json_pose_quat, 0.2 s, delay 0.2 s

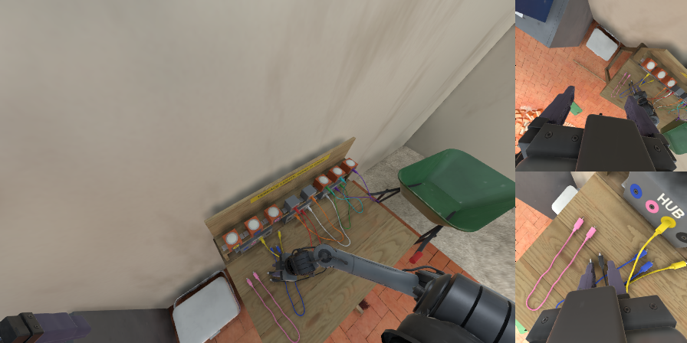R 273 -183 86, 24 31 -92, 79 -62 0, 25. L 321 210 653, 0 0 -100, 38 -92 0, 94. Base. Camera 221 -44 955, 50 -36 -79, -58 -81 0
{"right": {"position": [0.273, -0.183, 0.086], "rotation": [0.088, -0.881, -0.429, -0.181], "gripper": 0.025}, "left": {"position": [0.321, 0.210, 0.653], "rotation": [0.002, 0.981, 0.195, 0.002], "gripper": 0.094}, "base": [0.000, 0.000, 0.000]}

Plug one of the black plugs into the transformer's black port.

{"right": {"position": [0.276, -0.180, 0.054], "rotation": [0.089, -0.878, -0.434, -0.180]}}
